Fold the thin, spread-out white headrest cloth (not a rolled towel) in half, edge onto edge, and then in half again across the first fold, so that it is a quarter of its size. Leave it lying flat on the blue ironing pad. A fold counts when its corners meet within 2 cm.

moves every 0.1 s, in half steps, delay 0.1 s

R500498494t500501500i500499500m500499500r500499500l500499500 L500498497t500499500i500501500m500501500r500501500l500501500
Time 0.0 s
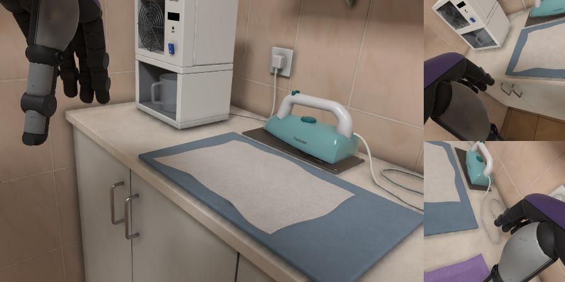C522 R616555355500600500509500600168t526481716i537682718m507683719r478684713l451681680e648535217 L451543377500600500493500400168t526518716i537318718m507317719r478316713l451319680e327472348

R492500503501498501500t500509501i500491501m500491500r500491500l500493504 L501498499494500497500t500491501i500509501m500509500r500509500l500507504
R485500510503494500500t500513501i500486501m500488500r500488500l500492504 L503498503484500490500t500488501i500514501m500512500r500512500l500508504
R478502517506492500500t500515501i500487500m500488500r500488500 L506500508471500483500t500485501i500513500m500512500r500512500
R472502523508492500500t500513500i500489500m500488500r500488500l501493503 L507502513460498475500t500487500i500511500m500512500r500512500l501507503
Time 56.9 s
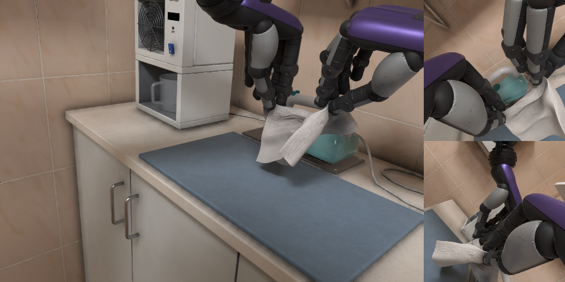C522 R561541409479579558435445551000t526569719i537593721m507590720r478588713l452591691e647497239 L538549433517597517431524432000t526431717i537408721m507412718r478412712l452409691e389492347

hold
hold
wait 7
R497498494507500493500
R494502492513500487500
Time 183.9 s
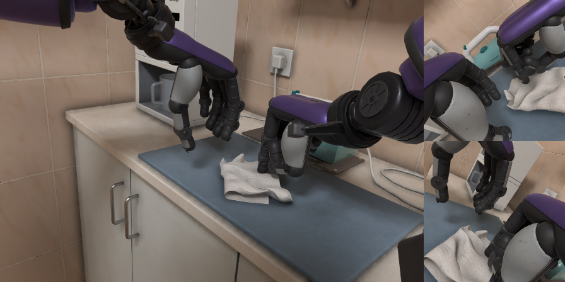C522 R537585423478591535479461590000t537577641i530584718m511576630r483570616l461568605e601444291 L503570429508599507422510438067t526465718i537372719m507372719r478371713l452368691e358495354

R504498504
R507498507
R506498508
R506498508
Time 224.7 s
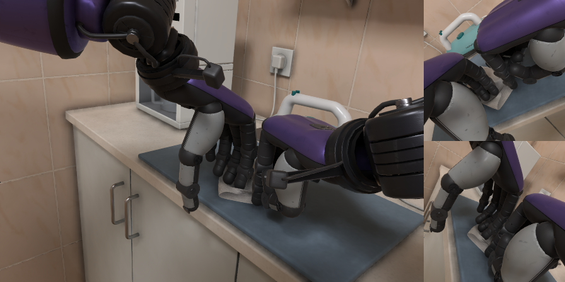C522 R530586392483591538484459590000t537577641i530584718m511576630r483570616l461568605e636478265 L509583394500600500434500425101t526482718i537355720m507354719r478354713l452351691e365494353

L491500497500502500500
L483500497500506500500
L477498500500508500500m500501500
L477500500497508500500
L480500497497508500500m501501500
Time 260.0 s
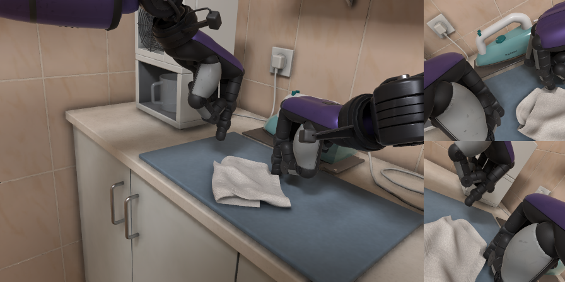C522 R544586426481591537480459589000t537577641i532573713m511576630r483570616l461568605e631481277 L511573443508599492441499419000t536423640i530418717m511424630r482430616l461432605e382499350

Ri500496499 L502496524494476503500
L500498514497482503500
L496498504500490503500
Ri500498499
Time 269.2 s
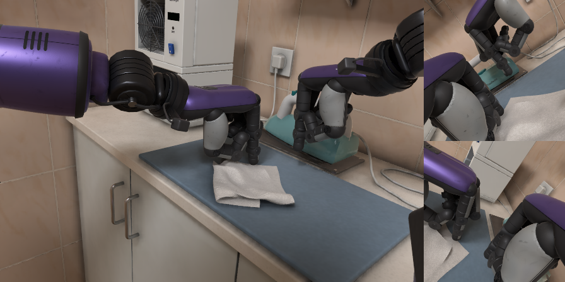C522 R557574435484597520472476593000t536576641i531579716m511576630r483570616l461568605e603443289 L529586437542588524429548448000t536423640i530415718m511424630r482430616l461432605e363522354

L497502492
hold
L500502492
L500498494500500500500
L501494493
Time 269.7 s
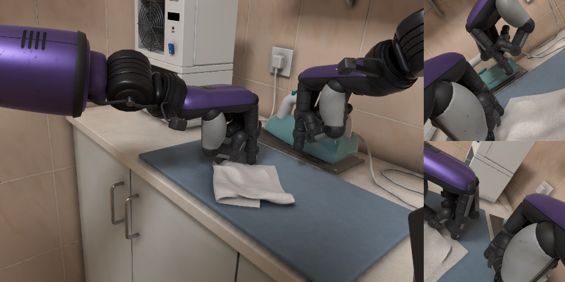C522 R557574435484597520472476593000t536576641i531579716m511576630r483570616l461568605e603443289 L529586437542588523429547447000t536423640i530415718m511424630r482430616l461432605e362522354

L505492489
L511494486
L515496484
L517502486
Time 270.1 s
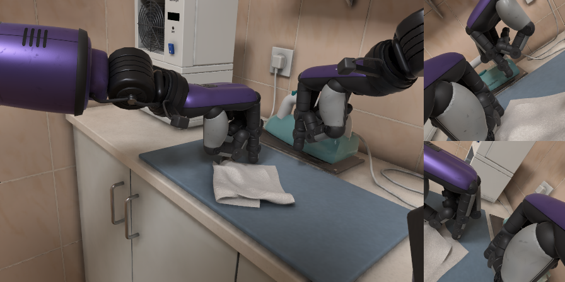C522 R557574435484597520472476593000t536576641i531579716m511576630r483570616l461568605e603443289 L530584437542588523429548448000t536423640i530416718m511424630r482430616l461432605e363521354

L514504486
L507508490
L501506493
L498504493
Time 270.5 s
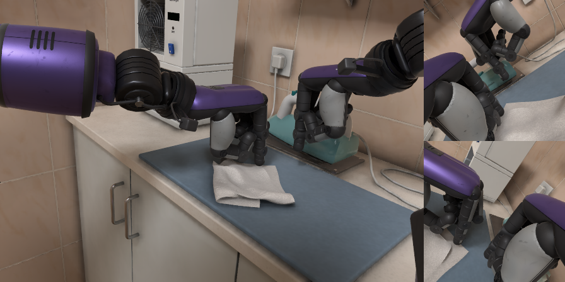C522 R557574435484597520472476593000t536576641i531579716m511576630r483570616l461568605e603443289 L533585435542588523429547447000t536423640i530416718m511424630r482430616l461432605e366522354

hold
hold
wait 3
L498504493i500501500
hold
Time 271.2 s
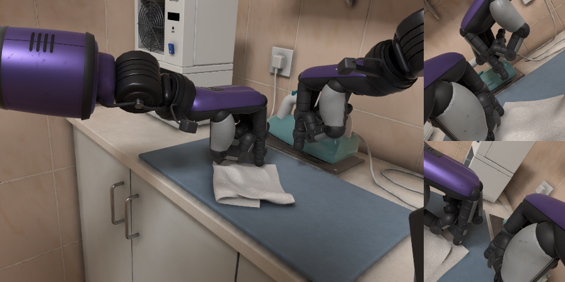C522 R557574435484597520472476593000t536576641i531579716m511576630r483570616l461568605e603443289 L533585435542588523429548447000t536423640i530416718m511424630r482430616l461432605e366523354

hold
hold
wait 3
L498502493i500499500
hold
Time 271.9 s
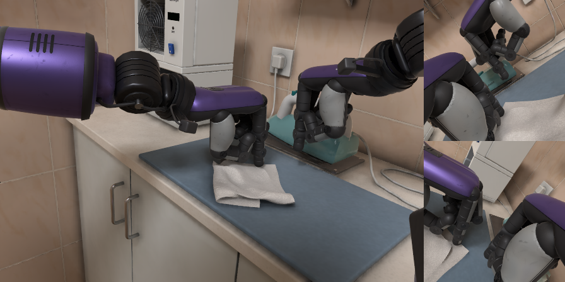C522 R557574435484597520472476593000t536576641i531579716m511576630r483570616l461568605e603443289 L533585435542588523430548448000t536423640i530417718m511424630r482430616l461432605e366523354

hold
Li499497501
Li499496501
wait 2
Li499495502
hold
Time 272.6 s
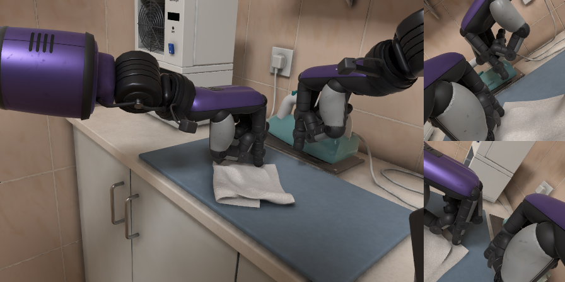C522 R557574435484597520472476593000t536576641i531579716m511576630r483570616l461568605e603443289 L533585435542588523430548447000t536423640i530418717m511424630r482430616l461432605e365523354

L497502497
L496502501
L492502503i500499500
L487502502i500501500
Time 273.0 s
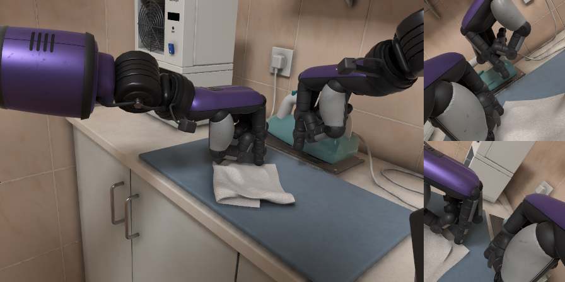C522 R557574435484597520472476593000t536576641i531579716m511576630r483570616l461568605e603443289 L532586436542588523429548448000t536423640i530413719m511424630r482430616l461432605e366522354

L480500500
L480500497i500502499
Li500503499
L498502490
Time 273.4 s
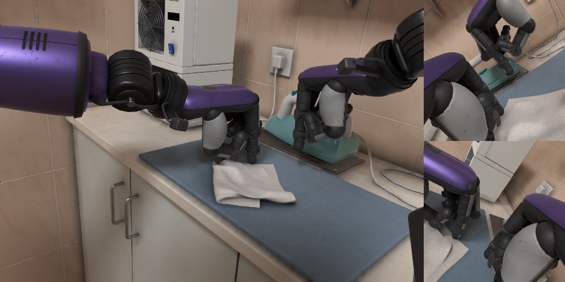C522 R557574435484597520472476593000t536576641i531579716m511576630r483570616l461568605e603443289 L528586438542588524430548447000t536423640i530415718m511424630r482430616l461432605e363522354

Li500502500
Li500501500
L498498493500500500500
L501494493
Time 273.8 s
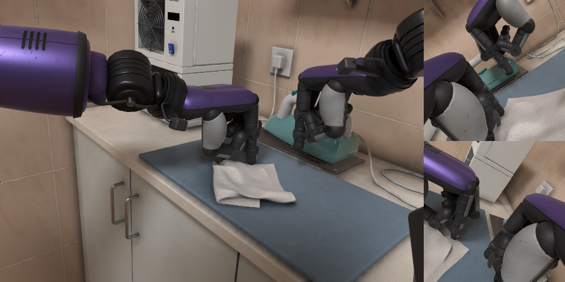C522 R557574435484597520472476593000t536576641i531579716m511576630r483570616l461568605e603443289 L529586437542588523430548448000t536423640i530416718m511424630r482430616l461432605e362522354

L504492490499500501500
L511494489
L517496488
L517504488
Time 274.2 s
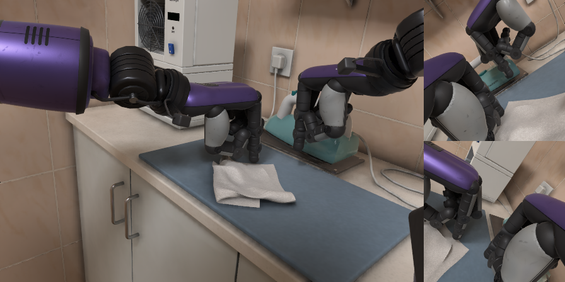C522 R557574435484597520472476593000t536576641i531579716m511576630r483570616l461568605e603443289 L531584437542588523429547447000t536423640i530416718m511424630r482430616l461432605e364520354

L511508491
L504510493
L501508493
hold
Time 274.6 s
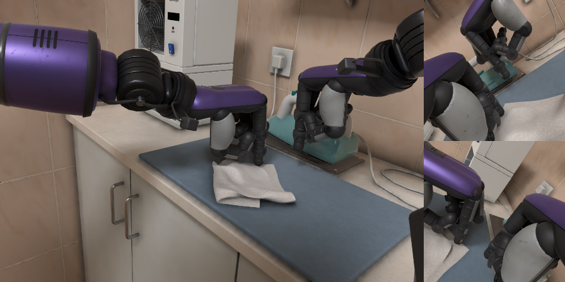C522 R557574435484597520472476593000t536576641i531579716m511576630r483570616l461568605e603443289 L533586436541588523429547447000t536423640i530417718m511424630r482430616l461432605e367521354

hold
Li500499500
hold
hold
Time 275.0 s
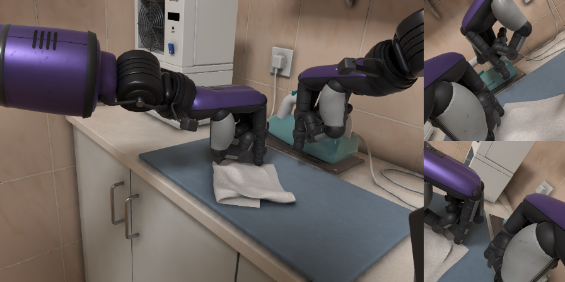C522 R557574435484597520472476593000t536576641i531579716m511576630r483570616l461568605e603443289 L533586436542588523429547447000t536423640i530417718m511424630r482430616l461432605e367521354

Li500501500
L498504493i500502500
Li500499500
L501506493
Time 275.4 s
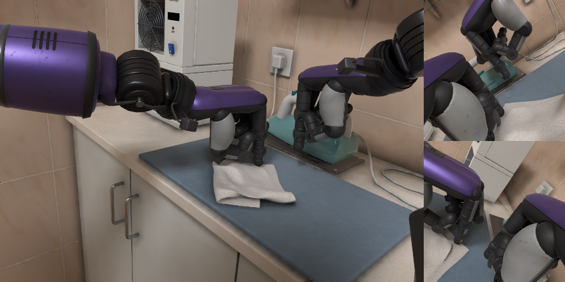C522 R557574435484597520472476593000t536576641i531579716m511576630r483570616l461568605e603443289 L533586436542588523429547447000t536423640i530417718m511424630r482430616l461432605e366522354

hold
Li500502500
Li500504499
Li500502499
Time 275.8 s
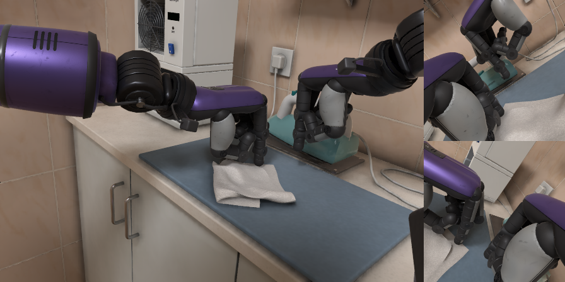C522 R557574435484597520472476593000t536576641i531579716m511576630r483570616l461568605e603443289 L533586437542588523429547447000t536423640i530417717m511424630r482430616l461432605e367522354

L498506493i500500499
Li500501499
Li501503499
L494506492i500499500
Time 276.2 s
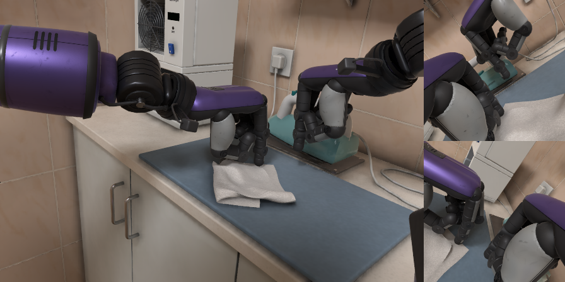C522 R557574435484597520472476593000t536576641i531579716m511576630r483570616l461568605e603443289 L533586437542588523429547447000t536423640i530416717m511424630r482430616l461432605e367522354

L491506492i501508497
L490506493i502511496
L487506496i501506498
L486508495i502512495
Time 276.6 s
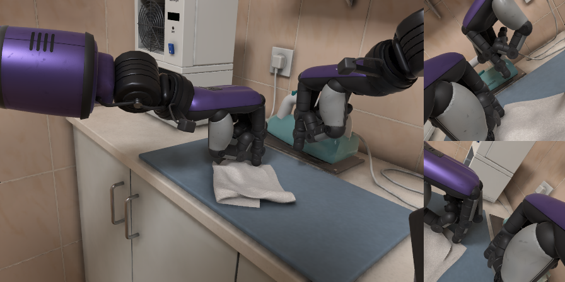C522 R557574435484597520472476593000t536576641i531579716m511576630r483570616l461568605e603443289 L532586437542588523430548447000t536423640i531420716m511424630r482430616l461432605e365522354

L486508495i502512495
Li502513495
hold
L497510492i501507497
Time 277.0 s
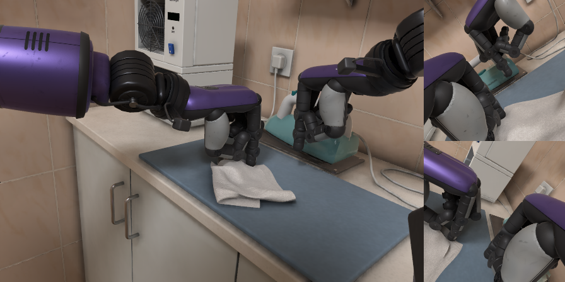C522 R557574435484597520472476593000t536576641i531579716m511576630r483570616l461568605e603443289 L530585437542588523430548447000t536423640i532427714m511424630r482430616l461432605e364522354

Li501506497
L496510493i501505497
L496508496i501504498
L492506500
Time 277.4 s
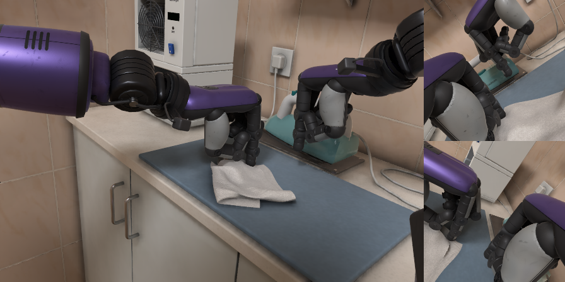C522 R557574435484597520472476593000t536576641i531579716m511576630r483570616l461568605e603443289 L530586437542588523430548447000t536423640i532427713m511424630r482430616l461432605e364522354

L487506502
L483506503i500502499
L483506500
L484506499
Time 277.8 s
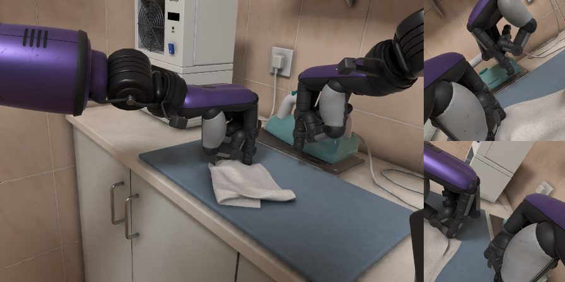C522 R557574435484597520472476593000t536576641i531579716m511576630r483570616l461568605e603443289 L528585438542588523430547447000t536423640i532429713m511424630r482430616l461432605e363521354

Li499500500
hold
hold
L491482492499498501500i500499500
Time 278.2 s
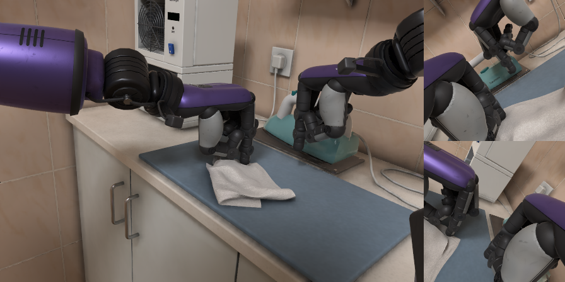C522 R557574435484597520472476593000t536576641i531579716m511576630r483570616l461568605e603443289 L527585439542588523430547447000t536423640i532428713m511424630r482430616l461432605e361521354

L483464492496496504500
L477460500489490511500i499495502
R500496497 L478470509482482519500i498490504
L482478516478478520500i498490504
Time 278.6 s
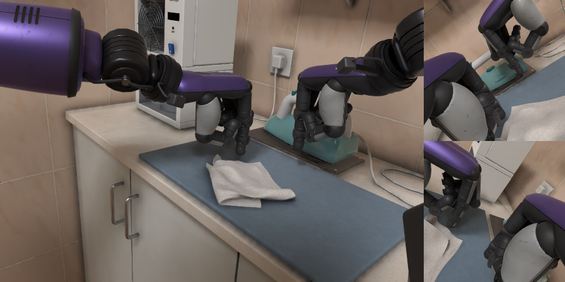C522 R557573435484597520471476593000t536576641i531579716m511576630r483570616l461568605e602443289 L523579440537591520431541440000t536423640i532425714m511424630r482430616l461432605e360514355

L482482519478476520500i499494503e572480489
L478480520478476520500e579508487
L479480519479478519500i500501500
L481482520479478516500i500501500
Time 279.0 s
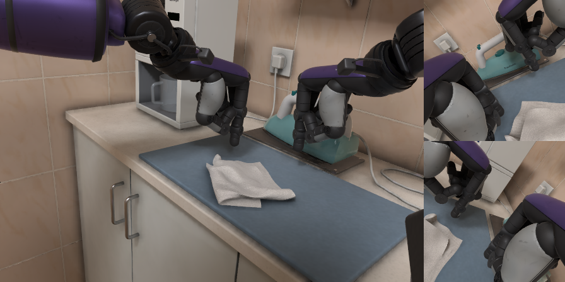C522 R557574435484597520472476593000t536576641i531579716m511576630r483570616l461568605e603443289 L518576444521597507439519423000t536423640i530416718m511424630r482430616l461432605e371506353

L481484520479478516500
L480486517480478514500i500499500
L483488514483480512500
L487490510489484509500
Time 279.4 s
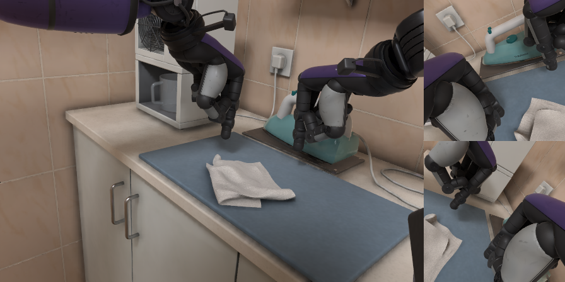C522 R557574435484597520472476593000t536576641i531579716m511576630r483570616l461568605e603443289 L513574448511599491451498413000t536423640i531419717m511424630r482430616l461432605e388502349

L489494503493488507500
L490498496i499497501
L493500493503498503500
hold
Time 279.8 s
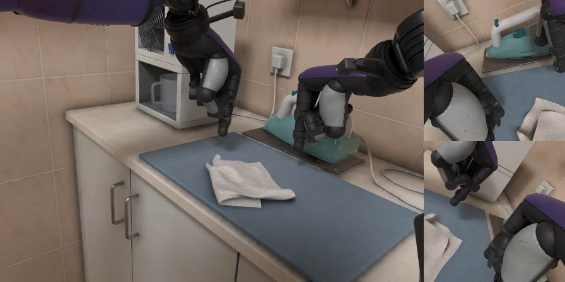C522 R557574435484597520472476593000t536576641i531579716m511576630r483570616l461568605e602443289 L512573449509599485457490410000t536423641i531419717m511424630r482430616l461432605e401501344

L496498490
hold
hold
hold
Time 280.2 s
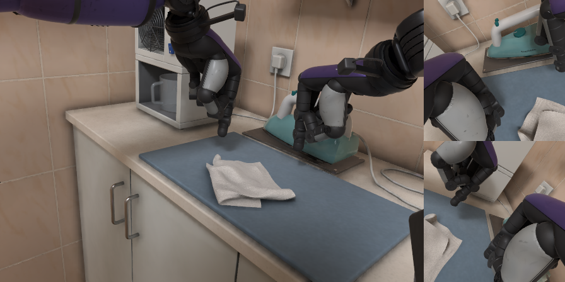C522 R557574435484597520472476593000t536576641i531579716m511576630r483570616l461568605e602443289 L511573449508599486457491410000t536423640i530418717m511424630r482430616l461432605e401501344

hold
L496496490
L497494492
hold
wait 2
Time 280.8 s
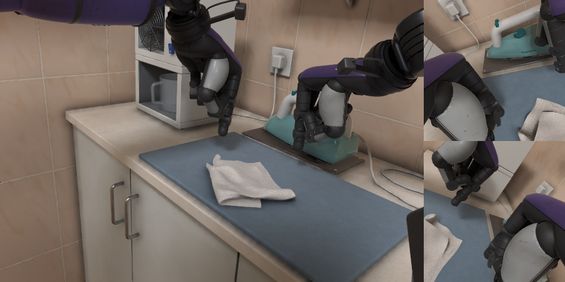C522 R557574435484597520472476593000t536576641i531579716m511576630r483570616l461568605e602443289 L512573450508599486457491410000t536423640i530418717m511424630r482430616l461432605e402501343

hold
R507496476501498499500 L493496490
R515494453503494497500
R522492432503492494500
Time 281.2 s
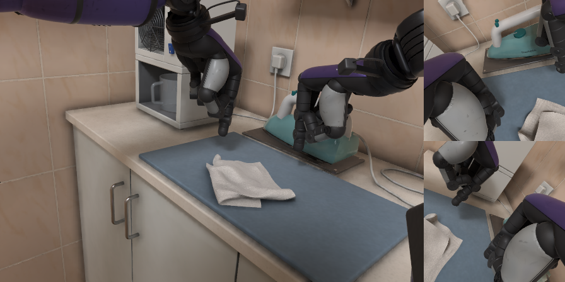C522 R557574433484597520471476593000t536576641i531579716m511576630r483570616l461568605e603443288 L512573450508599486457491410000t536423640i530418717m511424630r482430616l461432605e402501343

R526492422503490494500
R526496416501490493500
R527498418498490493500
R522496435497492494500
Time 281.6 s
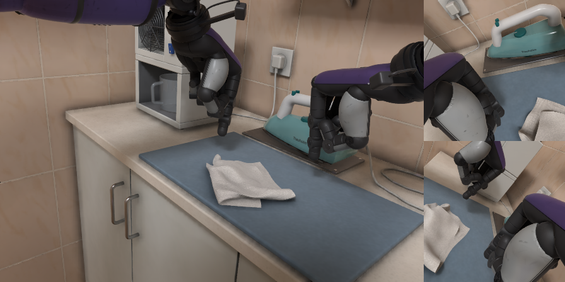C522 R562572418488596524464473589000t536576641i531579716m511576630r483570616l461568605e615443272 L512573450508599486457490410000t536423640i530418717m511424630r482430616l461432605e402501343

R516496454494494497500
R510500476493496499500
hold
R503500497496498499500
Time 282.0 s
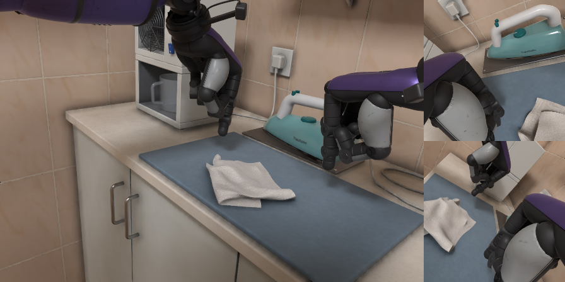C522 R565572408489596524460473588000t536576641i531579716m511576630r483570616l461568605e619442263 L512573450508599486457491410000t536423640i530418717m511424630r482430616l461432605e402501343

hold
hold
hold
hold
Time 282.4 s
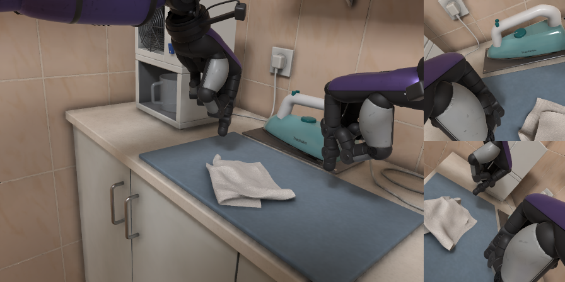C522 R566572408489597523459475588000t536576641i531579716m511576630r483570616l461568605e617441265 L512573450508599486457491410000t536423640i530418717m511424630r482430616l461432605e401501343

R491500497504506504500
R480502497509512508500
R472510498513518513500
R463514501514520517500e574628499
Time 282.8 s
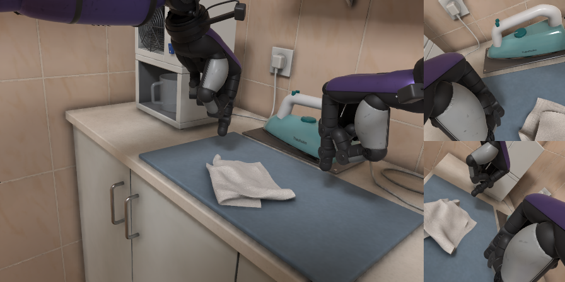C522 R563573408488596525464472589000t536576641i531579716m511576630r483570616l461568605e621445263 L512573450508599486457491410000t536423640i530418717m511424630r482430616l461432605e402501343

R453522502516518515500e558628515
R439528505513514513500e533610538
R438534504510506510500e509580554
R446536504e498560557
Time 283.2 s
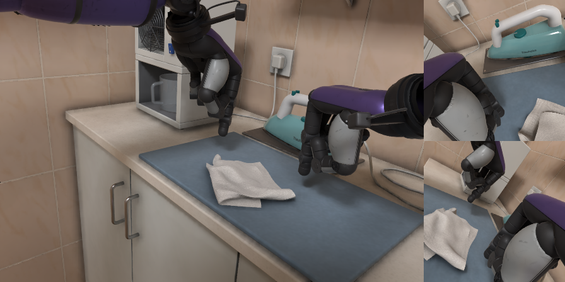C522 R553578410484592535479462590000t536576641i531579716m511576630r483570616l461568605e632465263 L512573450508599486457491410000t536423640i530418717m511424630r482430616l461432605e401501343

R460530501e497554550
R476524499503500503500e496546541
R486512497
hold
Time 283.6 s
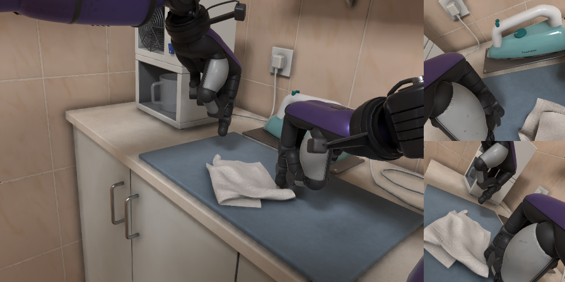C522 R544585411483591536480461590000t536576641i531579716m511576630r483570616l461568605e632472270 L512573450508599486457491410000t536423640i530418717m511424630r482430616l461432605e401501343

hold
hold
hold
R501500499
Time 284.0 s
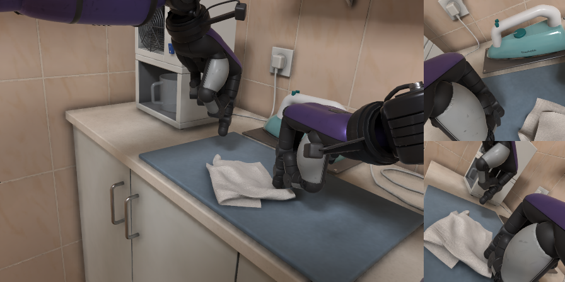C522 R543585411482591537481460589000t536576641i531579716m511576630r483570616l461568605e633474269 L512573450508599486457491410000t536423640i530418717m511424630r482430616l461432605e402501343

R501502499
R500502497
Ri499503501
Ri499504501
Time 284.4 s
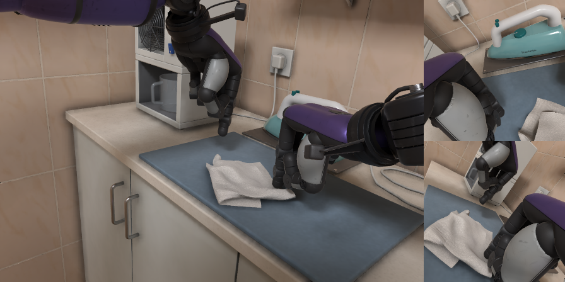C522 R543586411482591537481459589000t536576641i531579716m511576630r483570616l461568605e633475269 L512573450508599486457491410000t536423640i530418717m511424630r482430616l461432605e402501343

Ri499504502
Ri499505502
Ri499506502
Ri499505502
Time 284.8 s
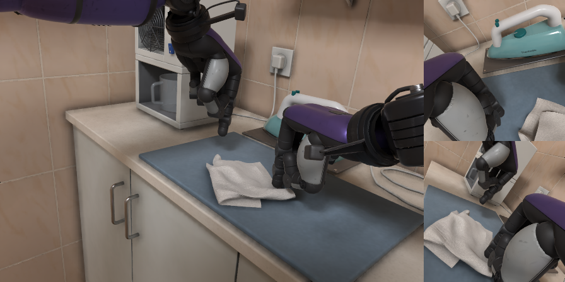C522 R543586411482591537481459589000t537577641i530582717m511576630r483570616l461568605e633475269 L512573450508599486457491410000t536423640i530418717m511424630r482430616l461432605e402501343

Ri499504501
hold
hold
R501500493
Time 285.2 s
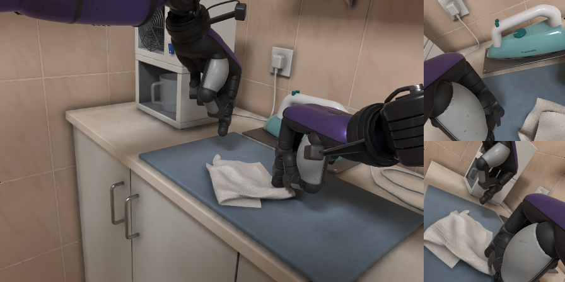C522 R543586411482591537481459589000t537577641i530583718m511576630r483570616l461568605e633475269 L512573450508599486457491410000t536423640i530418717m511424630r482430616l461432605e402501343

R500500486
R500500480i499504501
R498500479
R498500479
